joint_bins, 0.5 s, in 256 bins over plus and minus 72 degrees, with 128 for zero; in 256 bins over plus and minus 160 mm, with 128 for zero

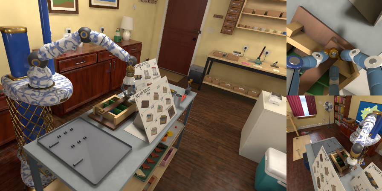R joints -46 52 -17 69 14 61 21, 529 346 946, 1 -1 -100, 99 14 1, 26, tips 0 -20 147, 19 11 147, -18 10 147. Torso joints 584. Base. Camera 1133 -594 1549, -40 79 -47, 85 51 13

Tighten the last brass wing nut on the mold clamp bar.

119 129 111 131 144 130 192 48 128 128 128 128 128 128 128 128 128 128 128 128 128
